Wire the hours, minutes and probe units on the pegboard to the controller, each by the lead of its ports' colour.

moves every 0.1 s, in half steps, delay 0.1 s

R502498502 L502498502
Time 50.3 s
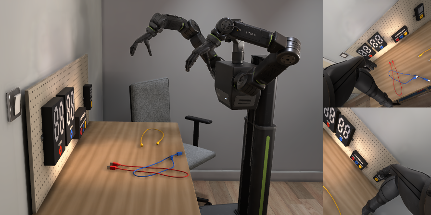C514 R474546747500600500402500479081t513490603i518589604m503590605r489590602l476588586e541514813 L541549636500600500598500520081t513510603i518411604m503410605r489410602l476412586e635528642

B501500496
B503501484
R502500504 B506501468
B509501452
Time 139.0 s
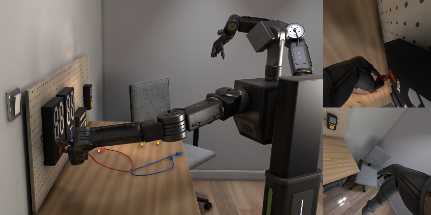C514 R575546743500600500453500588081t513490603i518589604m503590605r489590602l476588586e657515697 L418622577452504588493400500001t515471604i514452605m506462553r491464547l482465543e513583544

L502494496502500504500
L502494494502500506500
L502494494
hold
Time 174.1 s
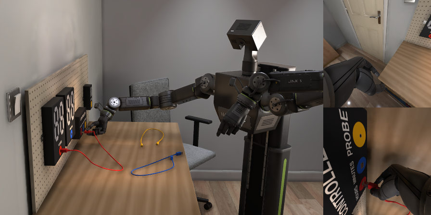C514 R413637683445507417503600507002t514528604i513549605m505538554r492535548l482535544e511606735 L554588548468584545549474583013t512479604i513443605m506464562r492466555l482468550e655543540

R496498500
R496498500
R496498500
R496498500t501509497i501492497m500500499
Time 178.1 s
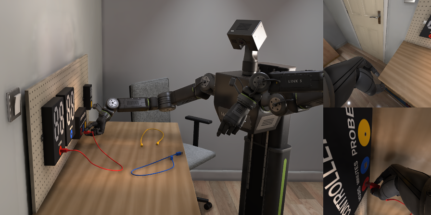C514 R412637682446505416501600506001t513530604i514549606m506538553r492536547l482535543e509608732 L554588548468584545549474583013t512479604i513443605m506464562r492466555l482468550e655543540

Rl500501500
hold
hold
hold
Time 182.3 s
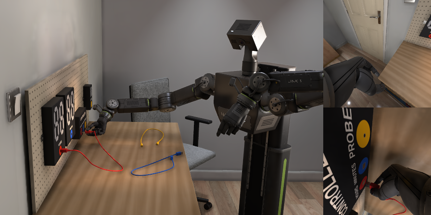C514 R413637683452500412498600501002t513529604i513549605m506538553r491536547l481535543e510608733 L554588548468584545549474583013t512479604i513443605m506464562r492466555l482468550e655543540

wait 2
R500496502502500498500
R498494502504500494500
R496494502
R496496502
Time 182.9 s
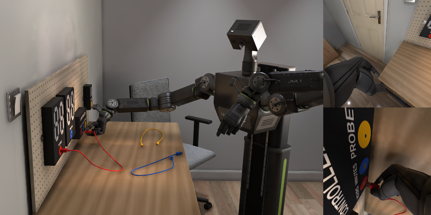C514 R413637683452501412500600502002t513529604i513549605m506538554r491536548l482534544e509608732 L554588548468584545549474583013t512479604i513443605m506464562r492466555l482468550e655543540

R494496502
R496498500
R496498500
R496498500
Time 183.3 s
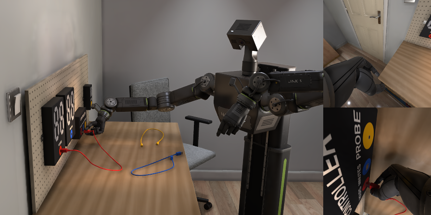C514 R411636683452503412501600502002t513529604i513549605m506538554r491536548l482534544e508607731 L554588548468584545549474583013t512479604i513443605m506464562r492466555l482468550e655543540

hold
Rt501508498i501491497
R498498498t502510497i502490496r500500499
Rt502512497i502488496m500500499l500501499
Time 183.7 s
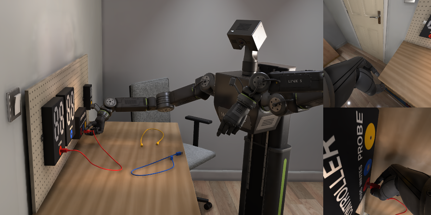C514 R411636684452503412501600503002t513529604i513549605m506538554r491536548l482534544e507607730 L554588548468584545549474583013t512479604i513443605m506464562r492466555l482468550e655543540

Rt502513496i502487495
Rt503514495i503485494
Rt503515495i503484494
hold
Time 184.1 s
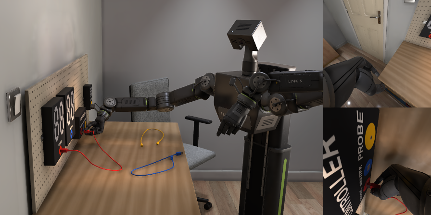C514 R411636684452503412501600503001t513530604i513549605m506538553r491536547l482535543e507607730 L554588548468584545549474583013t512479604i513443605m506464562r492466555l482468550e655543540

hold
hold
R498496500
R498496498
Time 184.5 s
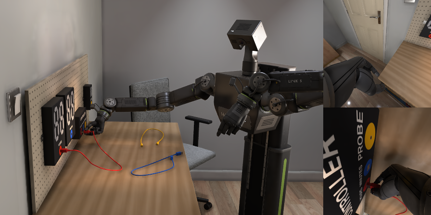C514 R411636684452503412501600503001t513530604i514549605m506538553r491536547l482535543e507607730 L554588548468584545549474583013t512479604i513443605m506464562r492466555l482468550e655543540

hold
R498496498500500500500
hold
R496496498t505514494i502484493
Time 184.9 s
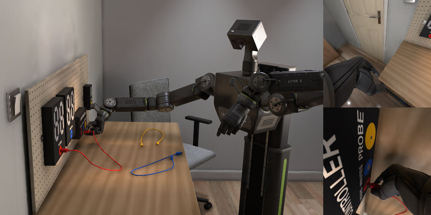C514 R411636683452503412501600503001t512530604i514549605m506538553r491536547l482535543e507607730 L554588548468584545549474583013t512479604i513443605m506464562r492466555l482468550e655543540

hold
hold
hold
hold
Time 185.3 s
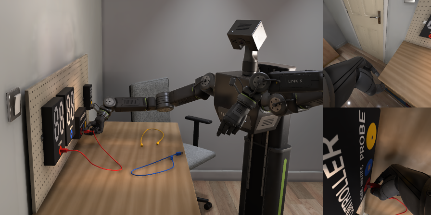C514 R410636683452503412502600503001t514530604i514549605m506538553r491536547l482535543e507607729 L554588548468584545549474583013t512479604i513443605m506464562r492466555l482468550e655543540

hold
hold
R502496498
R504496498
R506496500
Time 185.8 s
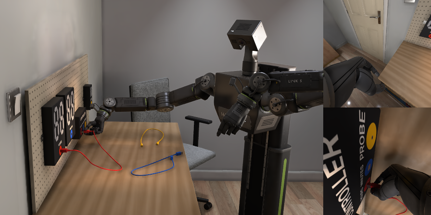C514 R411636683452503412502600503001t514530604i514549605m506538553r491536547l482535543e507607729 L554588548468584545549474583013t512479604i513443605m506464562r492466555l482468550e655543540

R508498500
hold
R508498500t501509497i501489496
Rt500505499i500493498
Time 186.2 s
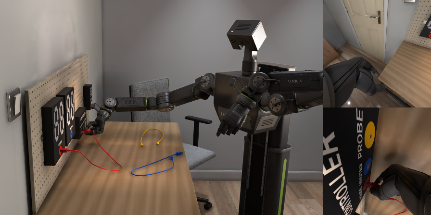C514 R411636683452503412501600503001t516530604i514549605m506538553r491536547l482535543e508607731 L554588548468584545549474583013t512479604i513443605m506464562r492466555l482468550e655543540

hold
Rm500500501l500499501
Rt500507498i501494498
hold
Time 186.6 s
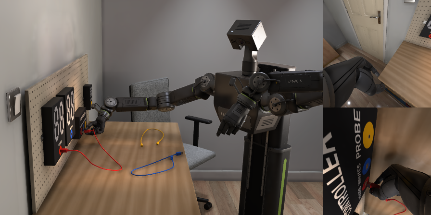C514 R412636683452503412501600503002t515528604i513549605m506538553r491536547l482535543e508607731 L554588548468584545549474583013t512479604i513443605m506464562r492466555l482468550e655543540

hold
R502498502500500504500
R502498502502500506500
R502498504502500508500
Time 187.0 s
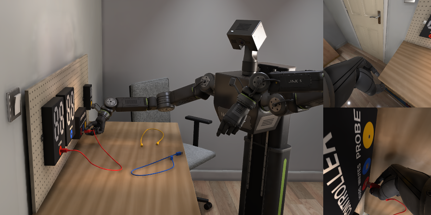C514 R412636683452503412501600503002t515529604i513549605m506538554r491536547l481534544e508607731 L554588548468584545549474583013t512479604i513443605m506464562r492466555l482468550e655543540

hold
R502498504500500504500t499507498i501493498r500500501
hold
R498498500500500502500
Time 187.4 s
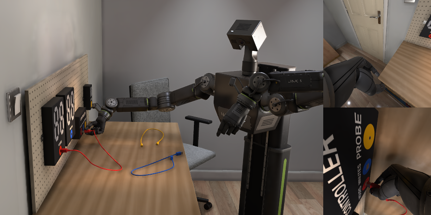C514 R412636684452502412498600503002t515529604i513549605m506538554r491536547l481534544e509608732 L554588548468584545549474583013t512479604i513443605m506464562r492466555l482468550e655543540

R496498500
R496498500
R498498500
R498498500
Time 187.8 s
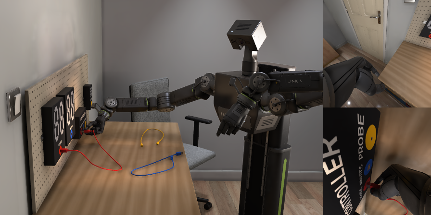C514 R411636684452501412497600503002t514529604i513549605m506538554r491536548l481534544e508608731 L554588548468584545549474583013t512479604i513443605m506464562r492466555l482468550e655543540

hold
hold
hold
hold
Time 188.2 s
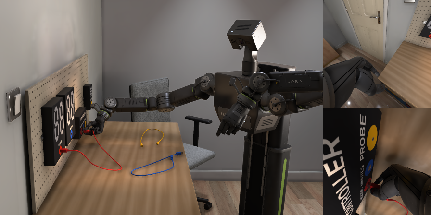C514 R410636684452501412497600503002t514529604i513549606m506538554r491536548l481534544e508608730 L554588548468584545549474583013t512479604i513443605m506464562r492466555l482468550e655543540

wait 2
R500498498
R498498496
R496498496
R494498496i501491497
R494498498t501508498i502489496r500500499
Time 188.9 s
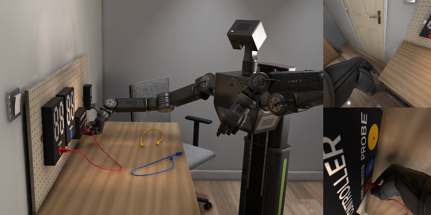C514 R410636684452501412497600503002t514529604i513549606m506538554r491536548l481534544e507608730 L554588548468584545549474583013t512479604i513443605m506464562r492466555l482468550e655543540

R494500498t501510497i502488495m500500499l501501499
Rt501512496i502486494
R496498500t502513495i503485494
Rt502515495i503484494
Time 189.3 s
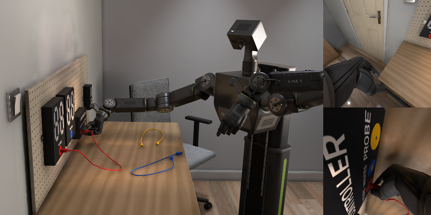C514 R409636683452501412497600503002t513529604i513549605m506538553r491536548l482535543e506608728 L554588548468584545549474583013t512479604i513443605m506464562r492466555l482468550e655543540

hold
hold
Ri502483493
hold
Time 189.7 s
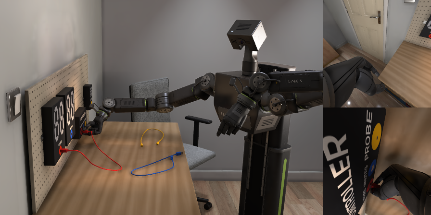C514 R409636683452501412497600503001t513530604i514549606m506538553r491536548l482535543e506608728 L554588548468584545549474583013t512479604i513443605m506464562r492466555l482468550e655543540

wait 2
Rt502511496i502487495
Rt501504499i501495499
Rt500499500i500501500
R502498500t500499500i500501500
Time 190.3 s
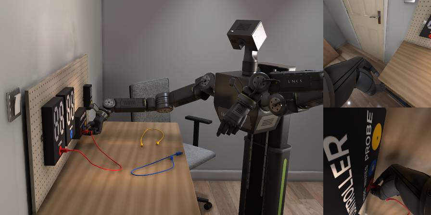C514 R409636683452501412497600503001t513530604i513549605m506538553r491536548l482535543e506608728 L554588548468584545549474583013t512479604i513443605m506464562r492466555l482468550e655543540

Rt500498500i500501500
Rt500498500i500502500
Rt500497500i499503500
Rt500498500
R502498500m500500502r500499503l500500502
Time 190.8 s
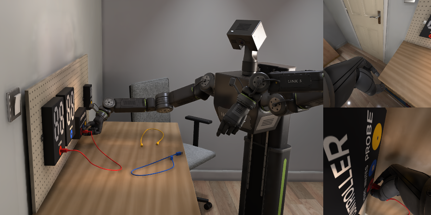C514 R408636683452501412497600503005t513527604i513552606m506538553r491536548l482535543e506608728 L554588548468584545549474583013t512479604i513443605m506464562r492466555l482468550e655543540

Rt500499500m500499506l500499503
Rm500499504
Rm500499506r500498503l501498504
Rm499500504r500498503l500499503
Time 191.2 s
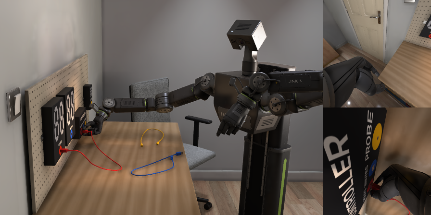C514 R408636683452501412497600503008t512525604i512554606m506537556r491535550l482535545e506608728 L554588548468584545549474583013t512479604i513443605m506464562r492466555l482468550e655543540

R510498503m499500504r500498503
R518498503r500500502l500500501
R528498506m500500502l500500501
R534500506r500501501
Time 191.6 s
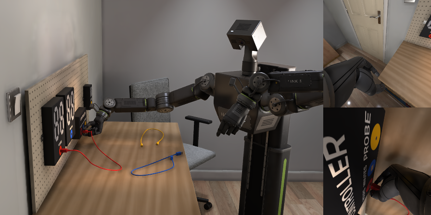C514 R409636683452501412496600503008t512525604i512554606m505536561r492533554l482533548e507608729 L554588548468584545549474583013t512479604i513443605m506464562r492466555l482468550e655543540

R532498506r500501501l500500501
R526498504
R518498501r500500501
R512498501
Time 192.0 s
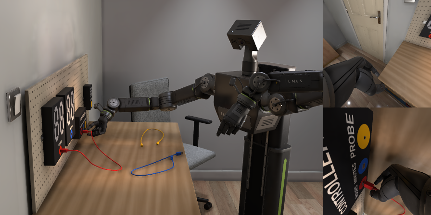C514 R414636684452501412497600503008t512525604i512554606m505536562r492534555l482533549e511608735 L554588548468584545549474583013t512479604i513443605m506464562r492466555l482468550e655543540

R508498500
hold
hold
hold
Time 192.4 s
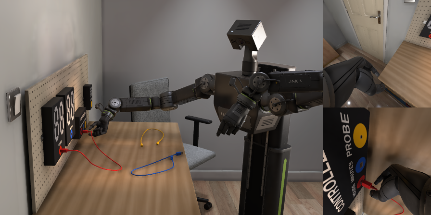C514 R416636684452501412497600503008t512525604i512554606m505536562r492533555l482533550e512607736 L554588548468584545549474583013t512479604i513443605m506464562r492466555l482468550e655543540

hold
R502494500
R502490502
R502486502
R502484502
R502484502
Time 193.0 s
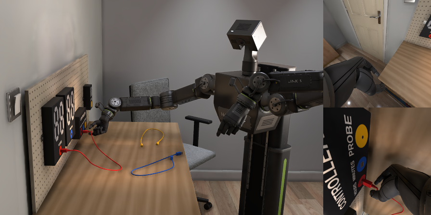C514 R416635685452501412497600503008t512525604i512554606m505536562r492533555l482533550e512607736 L554588548468584545549474583013t512479604i513443605m506464562r492466555l482468550e655543540

R502486502
R500490500
R496494500i500499499
R492496500
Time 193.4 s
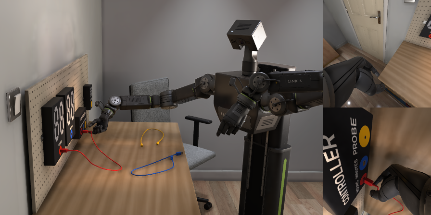C514 R415633685452501412497600503008t512525604i512555606m505536563r492533555l482533550e512606737 L554588548468584545549474583013t512479604i513443605m506464562r492466555l482468550e655543540

R490496497
R488496497
R486496497
R482498499i500497499
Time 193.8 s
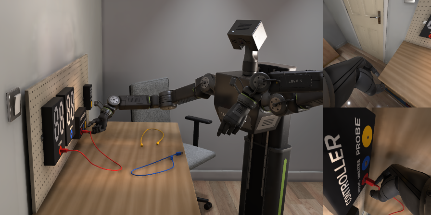C514 R414633685452502412497600504009t512525604i512556605m505536563r492533555l482533550e511606735 L554588548468584545549474583013t512479604i513443605m506464562r492466555l482468550e655543540

R480498499i501496499
R482498497
R482498497i501495500
hold
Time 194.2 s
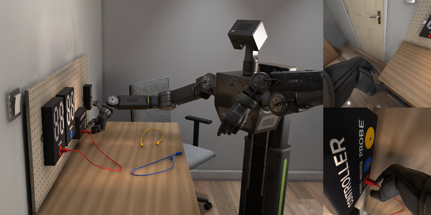C514 R413633685453502412498600504009t512525604i512557605m505536563r492533555l482533550e509606733 L554588548468584545549474583013t512479604i513443605m506464562r492466555l482468550e655543540

Ri501494500
hold
Ri501493499
hold
Ri501492499
hold
